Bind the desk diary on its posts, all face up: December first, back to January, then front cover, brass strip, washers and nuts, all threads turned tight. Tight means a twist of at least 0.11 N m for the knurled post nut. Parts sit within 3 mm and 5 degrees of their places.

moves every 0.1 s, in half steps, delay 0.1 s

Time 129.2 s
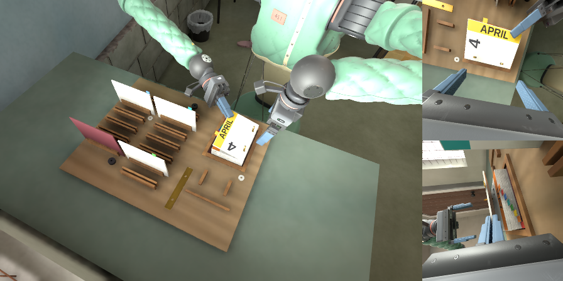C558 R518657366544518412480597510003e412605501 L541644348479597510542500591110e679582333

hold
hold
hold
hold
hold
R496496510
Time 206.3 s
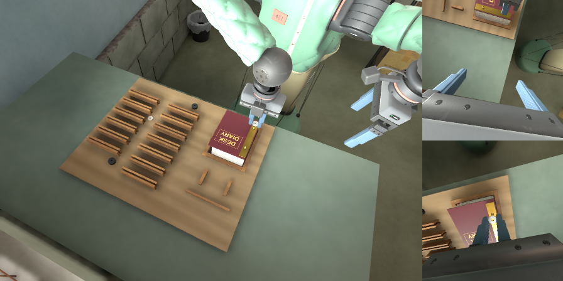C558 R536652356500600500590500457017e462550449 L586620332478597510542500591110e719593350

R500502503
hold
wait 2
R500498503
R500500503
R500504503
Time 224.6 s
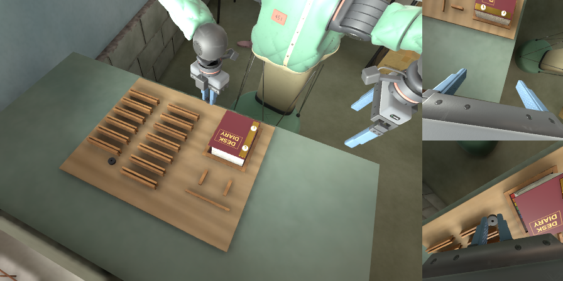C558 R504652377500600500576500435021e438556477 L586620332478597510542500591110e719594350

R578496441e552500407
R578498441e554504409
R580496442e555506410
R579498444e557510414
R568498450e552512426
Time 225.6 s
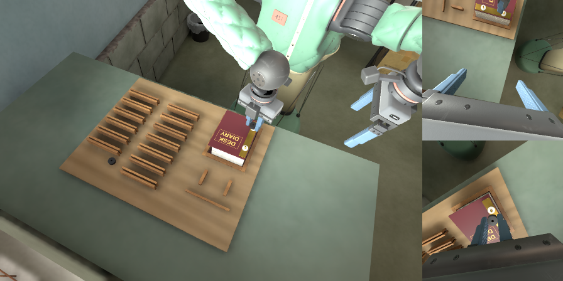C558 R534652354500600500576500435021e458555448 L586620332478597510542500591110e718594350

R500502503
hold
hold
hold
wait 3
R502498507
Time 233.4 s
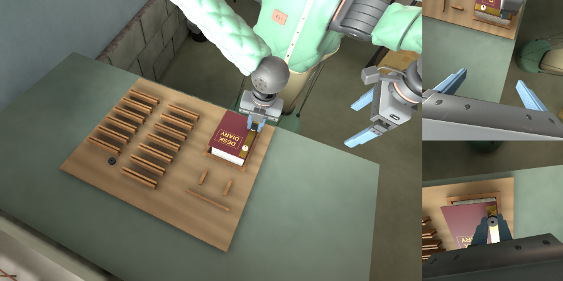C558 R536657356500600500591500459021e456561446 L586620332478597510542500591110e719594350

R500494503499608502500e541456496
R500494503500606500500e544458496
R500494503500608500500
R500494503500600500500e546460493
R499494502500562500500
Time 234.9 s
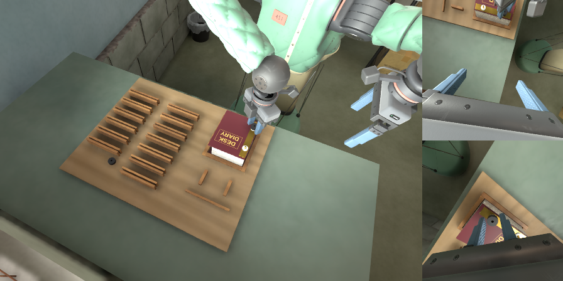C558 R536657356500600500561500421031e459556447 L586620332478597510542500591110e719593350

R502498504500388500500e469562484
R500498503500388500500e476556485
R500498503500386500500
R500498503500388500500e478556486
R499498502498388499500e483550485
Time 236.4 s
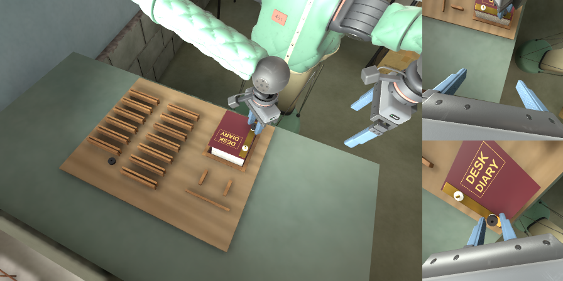C558 R536657356500600501449499586031e445588443 L586620332478597510542500591110e719594350

R500498503500388500500
R500496503499400502469e498532490
R500498503500478500500e504510493
R499496502498558499500
R500496503500598500500e508482497
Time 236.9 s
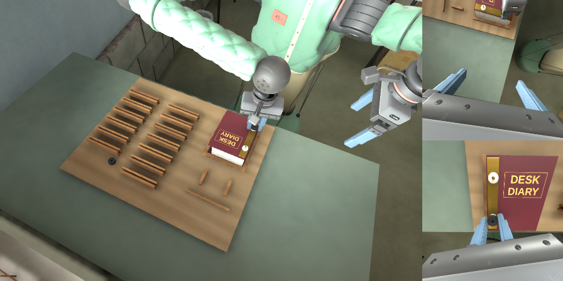C558 R536657356500600501405500531022e443593442 L586620332478597510542500591110e719594350

R500496503500610500500
R500496503500608500500e511476496
R500496503500610500500
R500496503500608500500e514474496
R500496503500608500500
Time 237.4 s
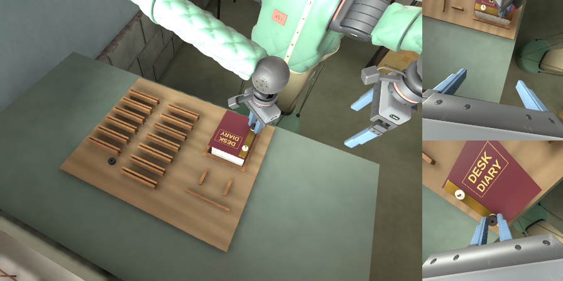C558 R536657356500600501463500593021e445587443 L586620332478597510542500591110e719594350

R500496503500608500500e513474498
R500496503500606500500
R500496503500606500500e518470495
R500496503500608500500
R500496503500608500500e521470494
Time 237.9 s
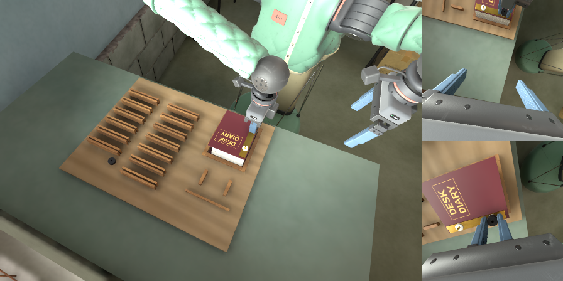C558 R536657356501600500557500582021e447578444 L586620332478597510542500591110e719594350

R500496503500606500500e522466496
R500496503500608500500
R500496503500610500500e525466496
R500496503500608500500e528464495
R500496503500608500500e531462495
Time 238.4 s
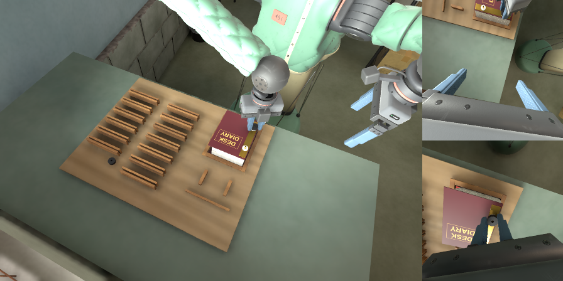C558 R536657356500600500600500498021e452567446 L586620332478597510542500591110e719594350

R500496503500608500500
R500496503500608500500e534462495
R500496503500608500500e539458495
R500496503500606500500e542456494
R500496503500606500500
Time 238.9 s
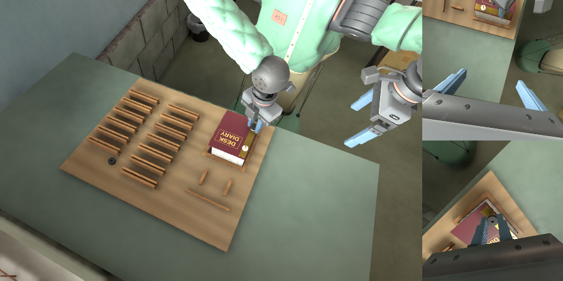C558 R536657356500600500544500410021e463551447 L586620332478597510542500591110e719594350

R500496503500600500500e543462493
R500496503500564500500
R500496503500524500500
hold
hold
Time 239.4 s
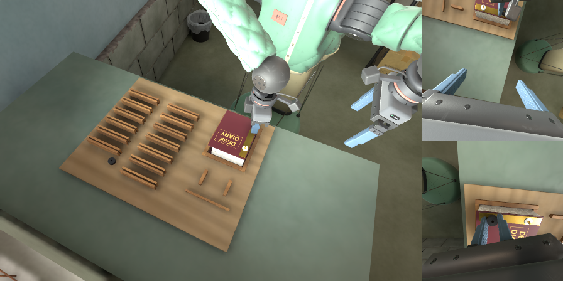C558 R536657356500600500488500401021e469544448 L586620332478597510542500591110e719594350

R500496503500484500510
R500496503500466500500
R500496503500436500500e472542486
R499498502500410500500
R499498502500398500500e461560484
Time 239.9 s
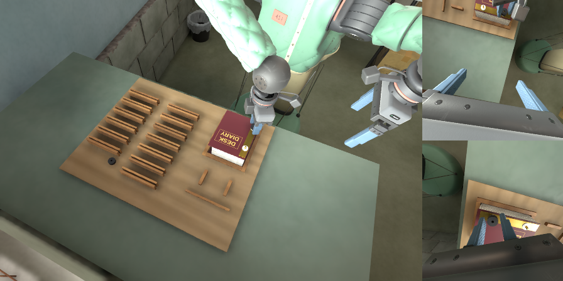C558 R536657356500600500513500401031e465548448 L586620332478597510542500591110e719594350

R500498503500394500500
R500496503500394500500e468558485
R500498503500396500500e472556486
R500498503500396500500e475554486
R500498503500396500500
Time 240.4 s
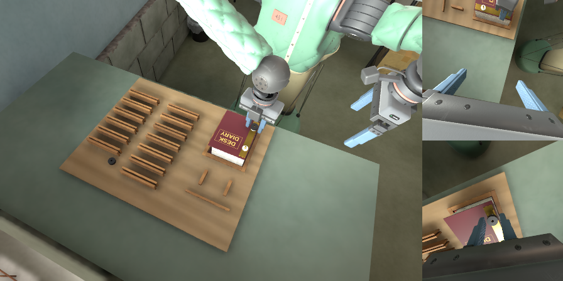C558 R536657356500600500592500462031e454563446 L586620332478597510542500591110e719594350

R500498503500398500500e481552486
R500498503500398500500
R500496503500398500500e486546485
R500498503500396500500
R499496504500394500500e488544487
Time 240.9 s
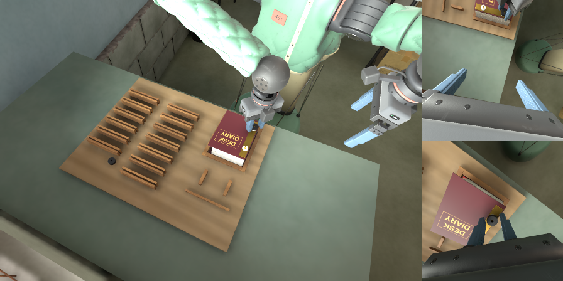C558 R536657356500600500590500544031e450573445 L586620332478597510542500591110e719594350

R499500504500398500500
R500496503500396500500e493540486
R500498503500396500500
R500496503500396500500e495538488
R500498503500394500500
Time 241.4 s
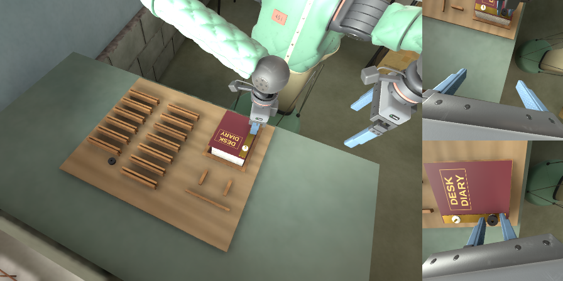C558 R536657356500600501505499600031e445584443 L586620332478597510542500591110e719594350

R500498503500398500500e496536489
R499498502500396500500
R499496502498396499500e498530490
R500498503498398499500
R500496503499396502500e499532489
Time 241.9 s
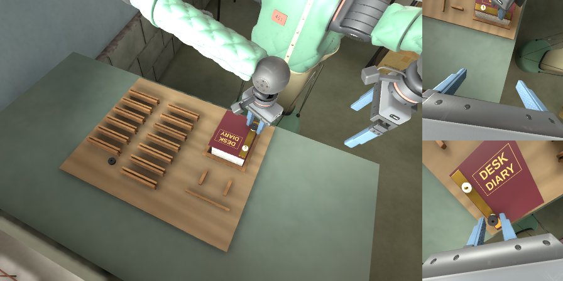C558 R536657356500600501421500562031e444591442 L586620332478597510542500591110e719594350

R499498504500408500469
R500498503500482500500e505508491
R499498502500560500500
R500496503500600500500e510482495
R500496503500606500500
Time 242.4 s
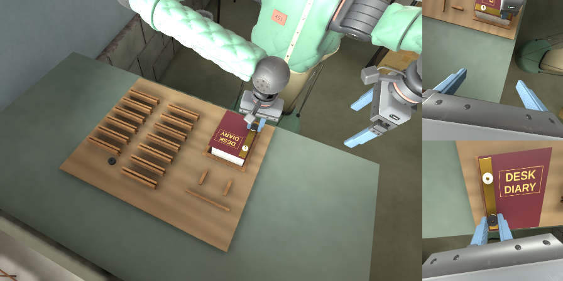C558 R536657356500600501408500540022e443593442 L586620332478597510542500591110e719594350

R500496503500608500500e511476496
R500496503500606500500
R500496503500608500500e514474496
R500496503500606500500
R500496503500608500500e514474496
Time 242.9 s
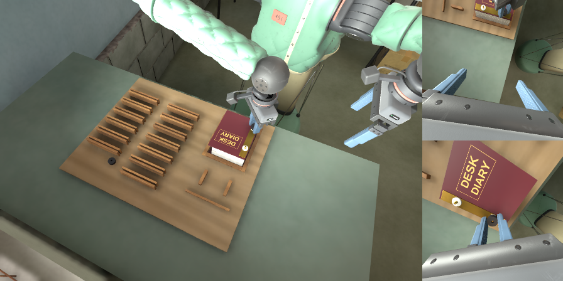C558 R536657356500600501482500598022e445585443 L586620332478597510542500591110e719594350

R500496503500610500500
R500496503500606500500e517472496
R500496503500606500500
R500496503500608500500e520468496
R500496503500608500500
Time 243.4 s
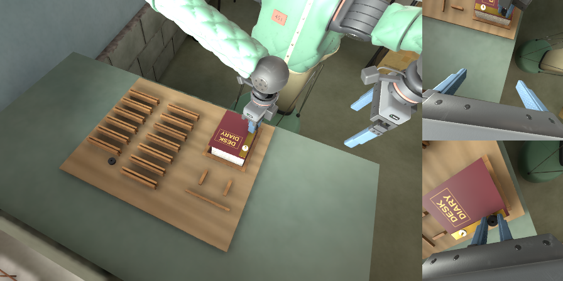C558 R536657356501600500572500569022e448576445 L586620332478597510542500591110e719594350

R500494503500606500500e524468494
R500494503500608500500
R500494503500608500500e528464495
R500494503500606500500
R500494503500606500500e532460494
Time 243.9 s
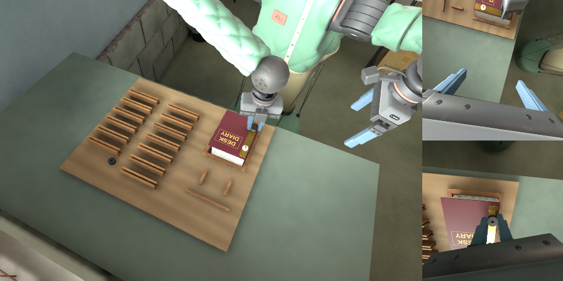C558 R536657356500600500597500478022e453565446 L586620332478597510542500591110e719594350

R500494503500608500500
R500494503500608500500e539458495
R500494503500602500500
R500494503500564500500
R499494502500524500500
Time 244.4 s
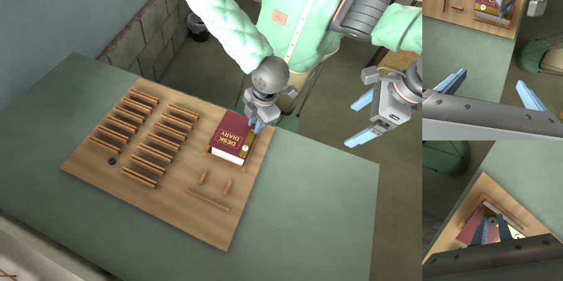C558 R536657356500600500537500407022e461553447 L586620332478597510542500591110e719594350

hold
hold
R500494503500484500510e501512487
R500494503499466502509
R500496503499436502500
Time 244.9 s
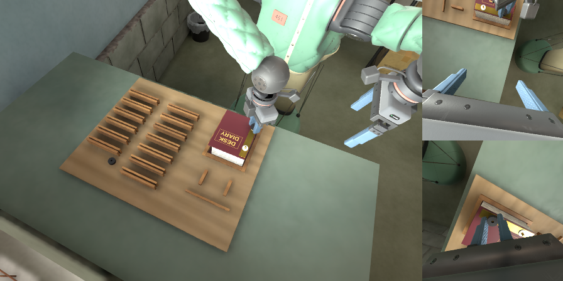C558 R536657356500600500531500405022e462552447 L586620332478597510542500591110e719594350

R499500504500410500500e469556484
R497498503500398500500
R499496502500396500500e475556483
R500498503500398500500
R500498503500394500500e479554484
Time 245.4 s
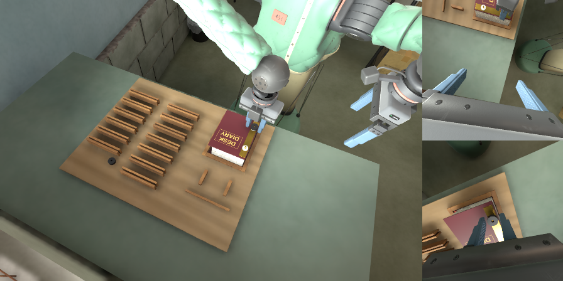C558 R536657356500600500588500453031e455562446 L586620332478597510542500591110e719593350

R502498504500394500500
R500496503500396500500e486548485
R500498503500396500500
R500498503500396500500e489546485
R500498503500396500500
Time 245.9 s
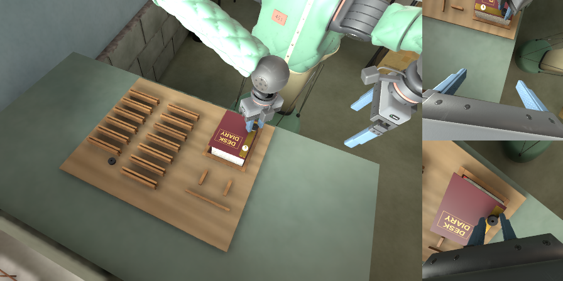C558 R536657356501600500584499555031e448576444 L586620332478597510542500591110e719594350

R500496503500398500500e495538485
R500498503500398500500
R500496503499396502500e493542486
R500498503500396500500e496538486
R500496503500396500500
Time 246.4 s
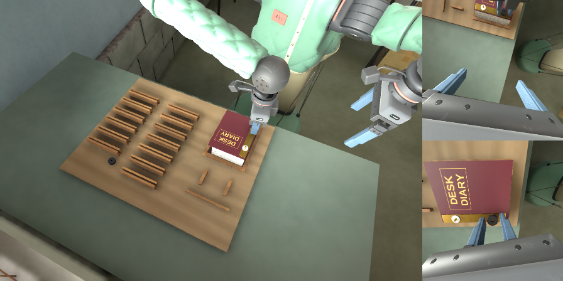C558 R536657356500600500514500599031e446583443 L586620332478597510542500591110e719594350

R500498503500394500500e494540489
R497498503500396500500e496536489
R499498502500398500500
R500498503498398499500e498534490
R500498503498396499500
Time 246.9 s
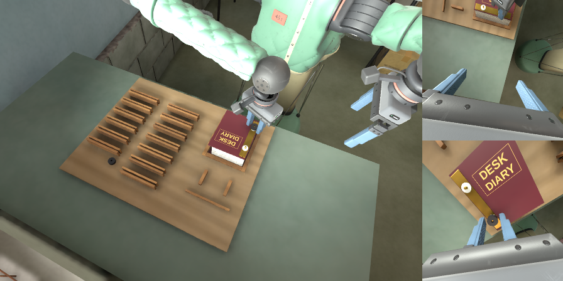C558 R536657356500600501427499569031e444591442 L586620332478597510542500591110e719594350

R499496504500410500469e501526490
R500496503500484500500
R500496503500560500500e508490494
R500498503500598500500
R500498503500608500500e508482497
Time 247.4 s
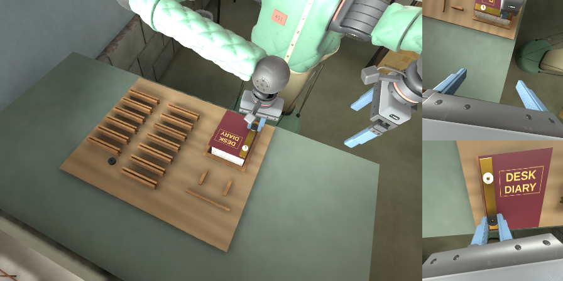C558 R536657356500600501412500548021e444592442 L586620332478597510542500591110e719594350

R500498503500608500500
R500498503500610500500e512478495
R500498503500608500500e514474496
R500498503500608500500
R500498503500604500500e514474496
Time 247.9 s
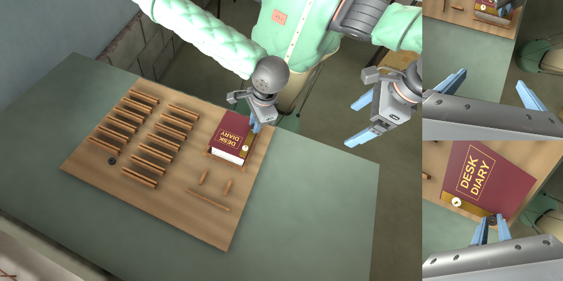C558 R536657356501600500493500600020e445584443 L586620332478597510542500591110e719594350

R500498503500606500500
R500498503500606500500e515474495
R500498503500606500500
R500498503500608500500e520470496
R500498503500608500500
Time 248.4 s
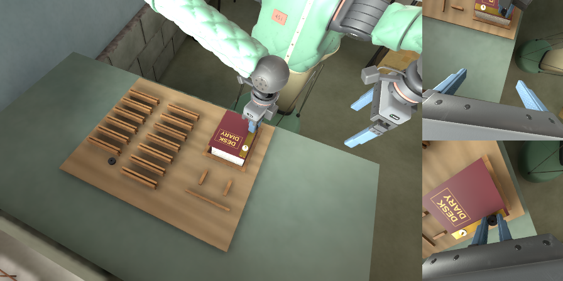C558 R536657356501600500572500569020e448577444 L586620332478597510542500591110e719593350

R500498503500608500500e522466496
R500498503500606500500
R500498503500608500500e527464494
R500496503500606500500
R500496503500606500500e531462495
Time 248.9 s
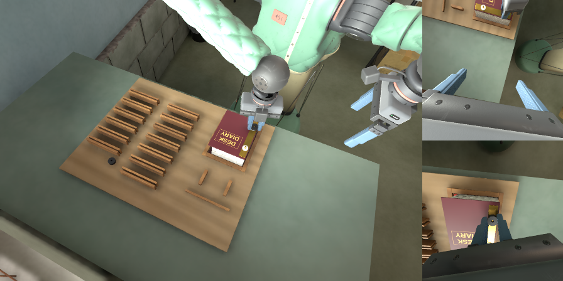C558 R536657356500600499598500478020e453566446 L586620332478597510542500591110e719594350

R500496503500608500500e534460495
R500496503500608500500e537460495
R500496503500608500500e539460495
R500496503500606500500e542458494
R500496503500600500500
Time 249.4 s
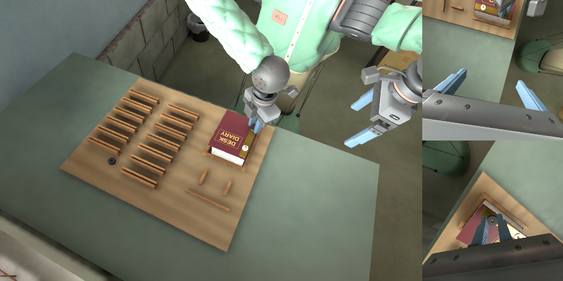C558 R536657356500600500536500407020e461553447 L586620332478597510542500591110e719594350

R500496503500562500500
R500496503500524500500
hold
hold
R500496503500484500511e501514487
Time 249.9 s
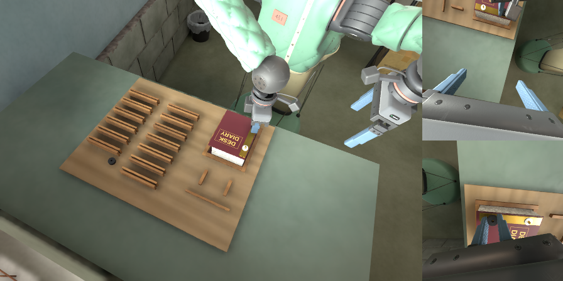C558 R536657356500600500488500401020e466547448 L586620332478597510542500591110e719594350

R500496503500464500500
R500496503500432500500
R500496503500402500500e462560483
R499500502500388500500
R499498502500386500500e466562484
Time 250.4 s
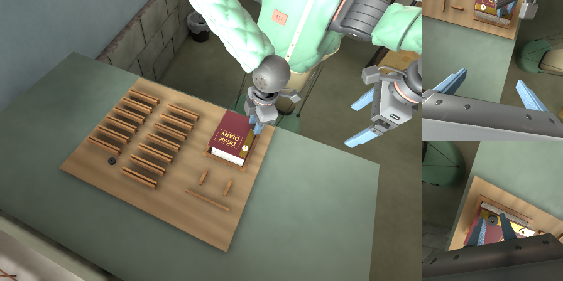C558 R536657356500600500543500410031e459556447 L586620332478597510542500591110e719593350

R500500503500386500500
R500498503500388500500e474558485
R499498504500386500500
R500496503500386500500e479554484
R500498503500386500500e485550484
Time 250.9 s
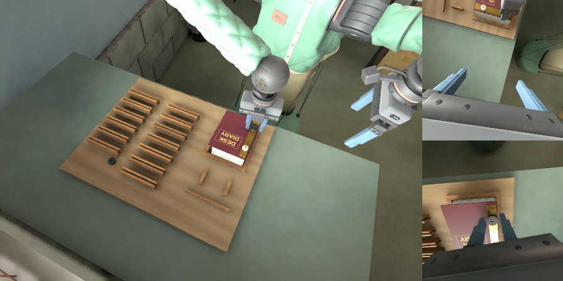C558 R536657356500600500598500481031e452567446 L586620332478597510542500591110e719594350

R500496503500386500500
R500498503500386500500e485552487
R500498503500386500500
R500498503500386500500e491544486
R500498503500386500500
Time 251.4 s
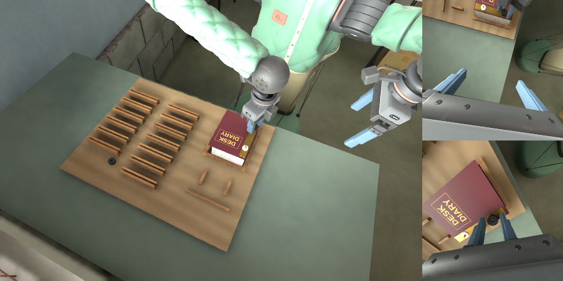C558 R536657356500600500565500576031e447578444 L586620332478597510542500591110e719594350

R500496503498386499500e491542489
R499498504500386500500
R500498503500384500500e495540488
R499498502500386500500e498536487
R499498502500386500500
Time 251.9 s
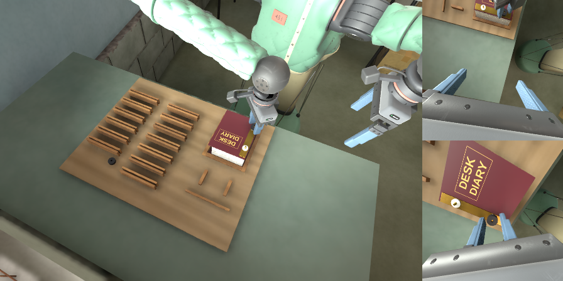C558 R536657356500600501467499594031e445588443 L586620332478597510542500591110e719594350

R500498503500388500500e496538489
R500496503498386499500e498534490
R500496503498400499469
R499498504500478500500e504510493
R500498503500556500500
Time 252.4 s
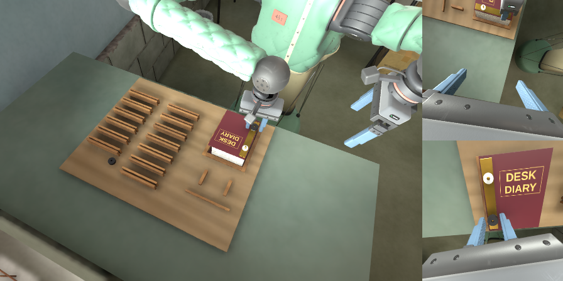C558 R536657356500600501402500520028e443595442 L586620332478597510542500591110e719594350

R500496503499598502500e508482497
R500496503499608502500e512476495
R500496503500608500500
R500496503500606500500e512478495
R500496503500608500500
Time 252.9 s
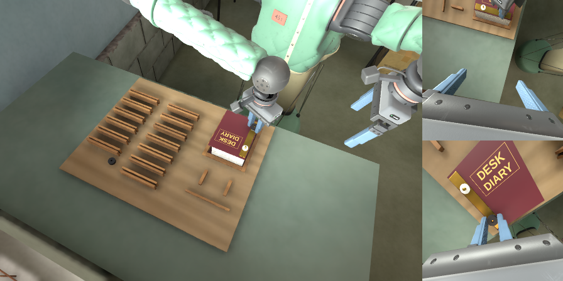C558 R536657356500600500446500584022e444590442 L586620332478597510542500591110e719594350

R500496503500606500500e511478496
R500496503500608500500
R500496503500606500500e514474496
R500496503500608500500
R500496503500606500500e517470496
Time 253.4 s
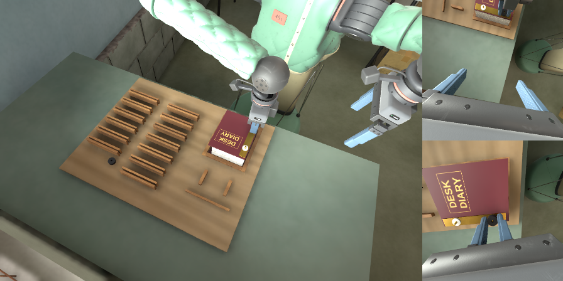C558 R536657356500600500549500587022e447580444 L586620332478597510542500591110e719594350

R500496503500608500500
R500496503500608500500e520470496
R500496503500606500500e522466496
R500496503500606500500
R500496503500606500500e525466496
